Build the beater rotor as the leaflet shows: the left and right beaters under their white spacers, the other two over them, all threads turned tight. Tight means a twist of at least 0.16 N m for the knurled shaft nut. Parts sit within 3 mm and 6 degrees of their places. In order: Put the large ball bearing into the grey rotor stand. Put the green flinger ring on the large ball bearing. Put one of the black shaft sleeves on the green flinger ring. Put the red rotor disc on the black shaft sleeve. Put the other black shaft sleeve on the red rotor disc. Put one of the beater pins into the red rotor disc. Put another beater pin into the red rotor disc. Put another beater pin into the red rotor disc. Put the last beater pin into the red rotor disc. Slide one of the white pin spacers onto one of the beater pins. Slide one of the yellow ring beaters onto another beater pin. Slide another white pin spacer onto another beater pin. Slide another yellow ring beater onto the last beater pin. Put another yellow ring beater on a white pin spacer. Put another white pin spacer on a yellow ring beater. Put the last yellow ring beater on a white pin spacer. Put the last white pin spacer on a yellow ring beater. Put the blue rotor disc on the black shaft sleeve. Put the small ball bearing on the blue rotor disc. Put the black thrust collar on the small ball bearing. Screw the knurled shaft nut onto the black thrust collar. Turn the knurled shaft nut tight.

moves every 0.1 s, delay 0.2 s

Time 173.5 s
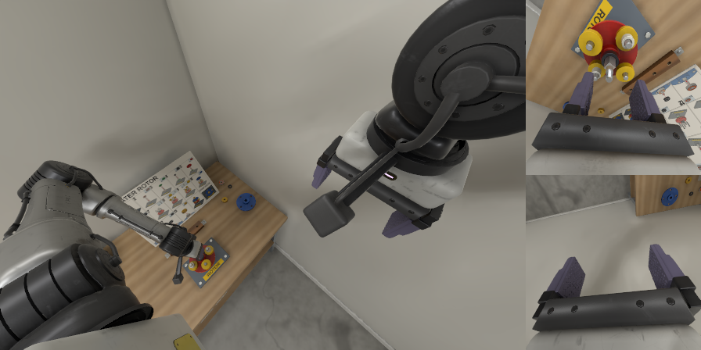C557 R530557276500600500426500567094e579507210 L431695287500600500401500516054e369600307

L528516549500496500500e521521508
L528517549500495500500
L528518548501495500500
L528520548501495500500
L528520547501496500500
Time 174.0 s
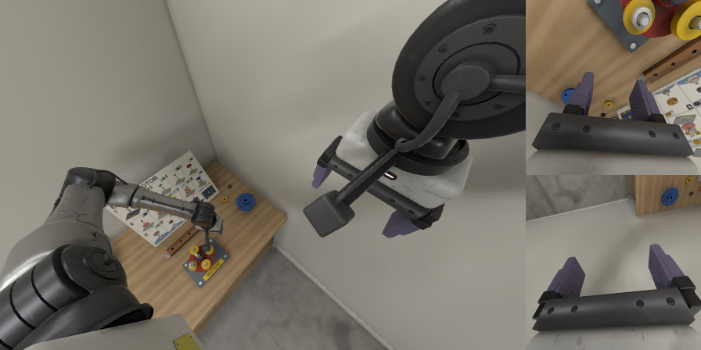C557 R530557276500600500426500567094e579507210 L447705315500600499400500507054e382613311

L528520547500496500500
L528520547500495500500
L528521548501495500500
L528522547501495500500
L527524545501496500500
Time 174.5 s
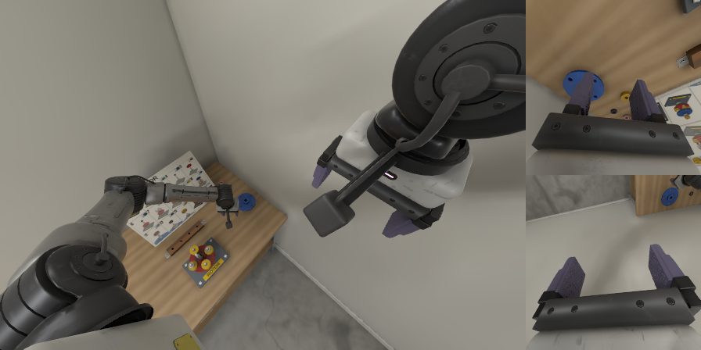C557 R530557276500600500426500567094e579506210 L460714337500600499400500499054e396624313

L525524543501496500500
L519520533501497500500
L512516522501497500500
L505510511
hold
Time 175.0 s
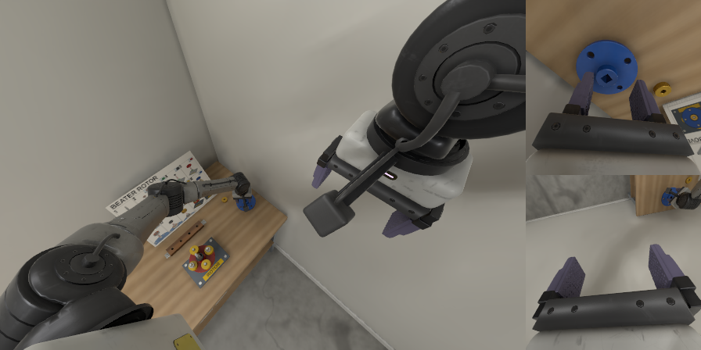C557 R530557276500600500426500567094e579506210 L474726359500600500400500492054e425635315

hold
hold
hold
hold
L499508500
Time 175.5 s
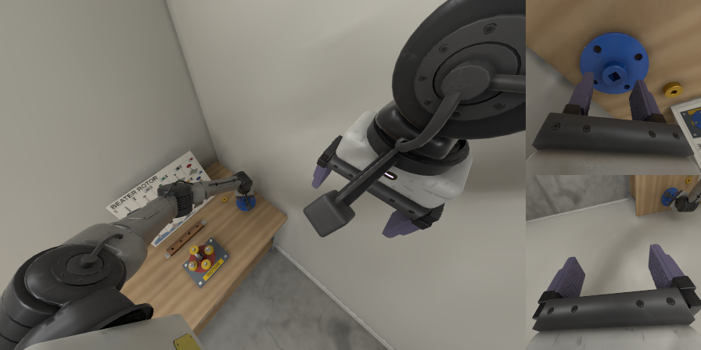C557 R530557276500600500426500567094e579507210 L475728361500600500400500491054e427635314

L499517499
L500521498
L500519499
L500511500
hold
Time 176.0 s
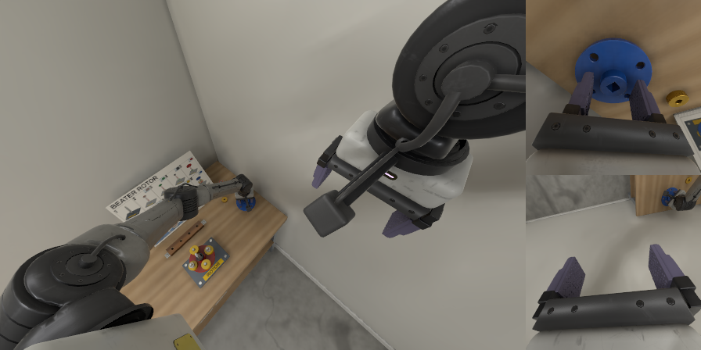C557 R530557276500600500426500567094e579507210 L475734361500600500400500490054e431637313

hold
L499500500
L500501500
hold
L500500500500500500477
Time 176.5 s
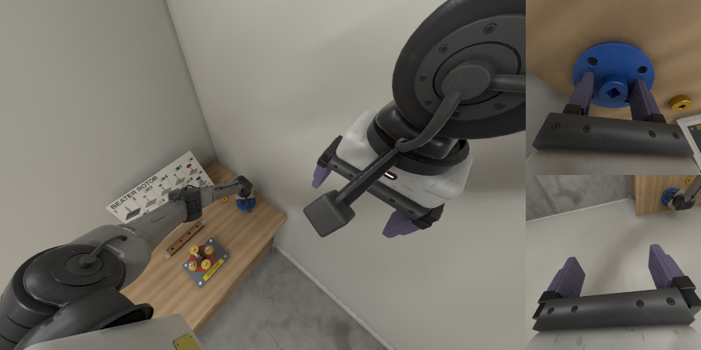C557 R530557276500600500426500567094e579507210 L475736361500600500400500491054e435638312

hold
hold
hold
hold
hold
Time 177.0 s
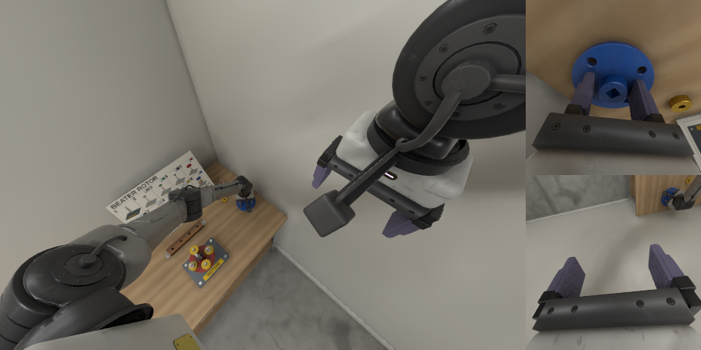C557 R530557276500600500426500567094e579507210 L475736361500600500400500490043e435638312

L500500500
hold
L500495500
L499487500500500500504e484493507
L493476496
L482467489
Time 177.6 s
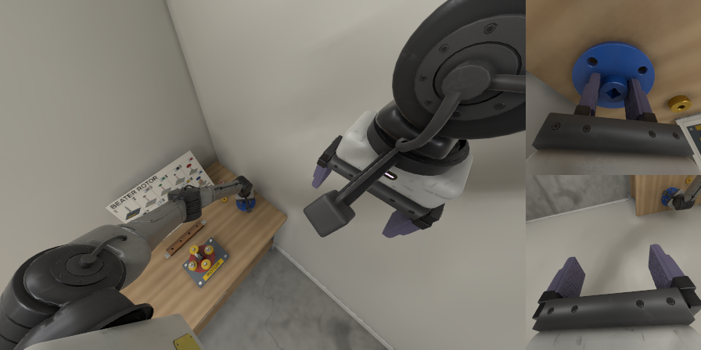C557 R530557276500600500426500567094e579507210 L475735360500600500400500491038e432637312

L472461477499501500500
L468462471
L469464469
L470467466
L471468464500501500500
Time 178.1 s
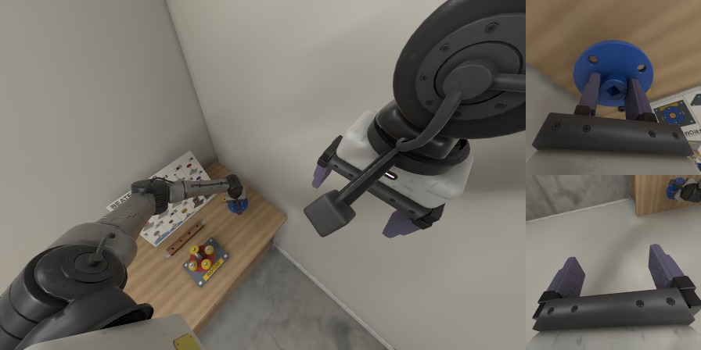C557 R530557276500600500426500567094e579506210 L462718349500600500400500492038e403627314

L471468463
L473469462e463466499
L474470460e468465499
L476471459500501500500e471466498
L477472457e475466498
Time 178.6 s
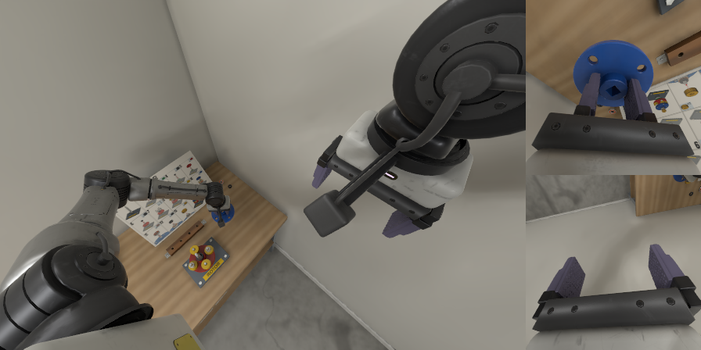C557 R530557276500600500426500567094e579507210 L448704329499600500400499492038e382612313

L478474456
L480474455
L482476453500501500500
L484478452
L485482451499501500500
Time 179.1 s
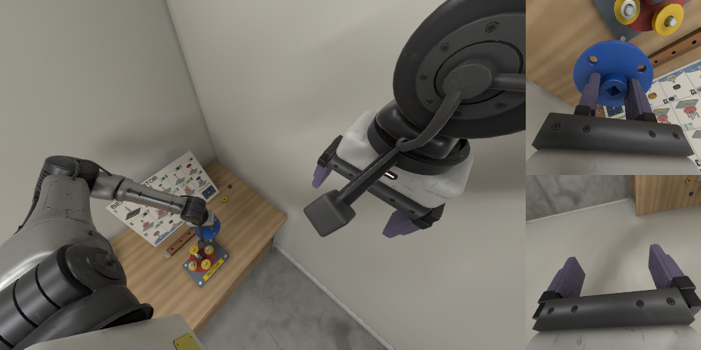C557 R530557276500600500426500567094e579506210 L437691306499600501400500494038e371596311

L488487451
L492496458
L496505471
L498507486500501500500
L499503495
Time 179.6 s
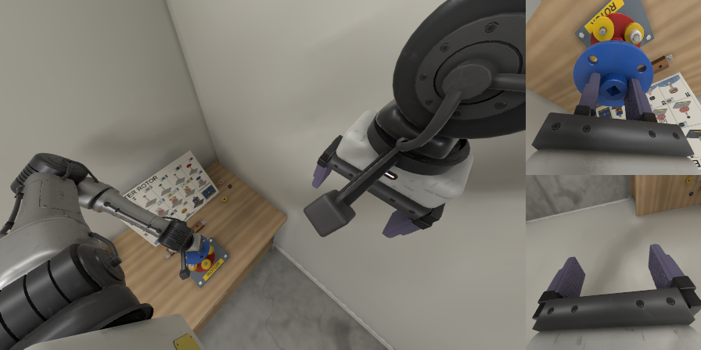C557 R530557276500600500426500567094e579506210 L431687285500600500400500495038e368594309

L500499499
L500498501
hold
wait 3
L499497501
hold
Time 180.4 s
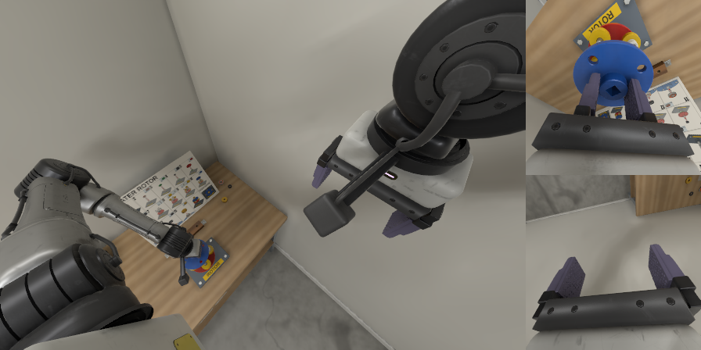C557 R530557276500600500426500567094e579506210 L431690283500600500400500495038e368597308

hold
hold
L500503500
L500508500
L500514499
L500517500500499500500
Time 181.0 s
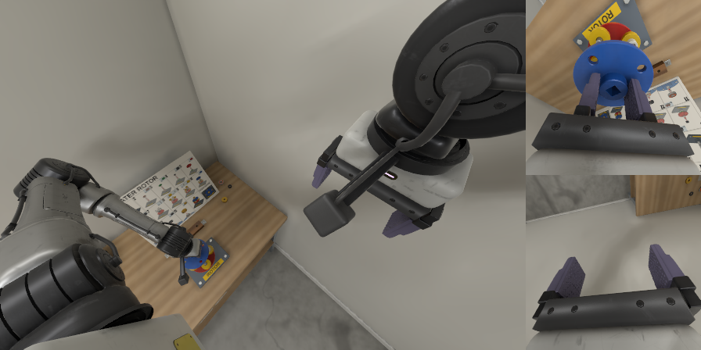C557 R530557276500600500426500567094e579506210 L431691283500600500400500495038e368599307

L500518500
L500515500
L500512500
L500510501
L500510501
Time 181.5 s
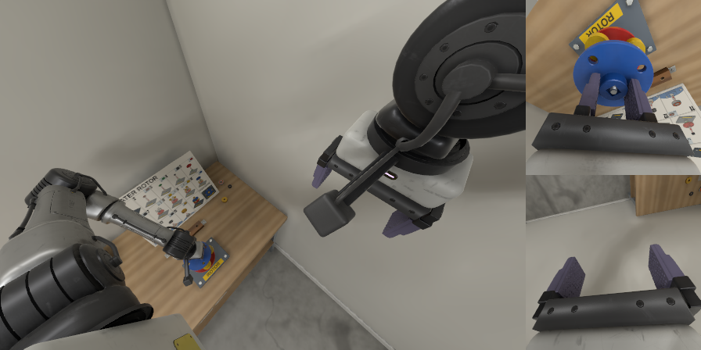C557 R530557276500600500426500567094e579506210 L431700283500600500400500495038e369606304

L500509500
L500505500
hold
hold
L500500500500500500511
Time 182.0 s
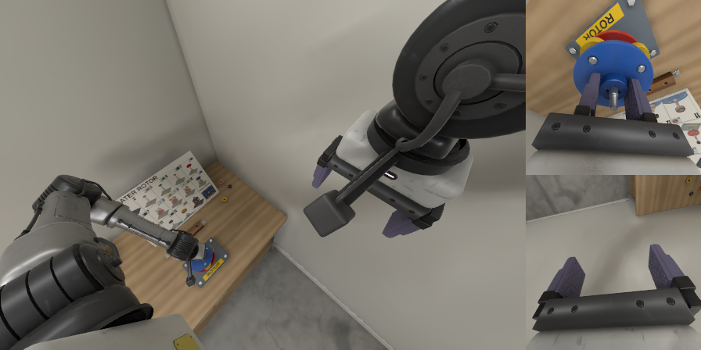C557 R530557276500600500426500567094e579506210 L431705283500600500400500495038e370609303

hold
hold
hold
hold
hold
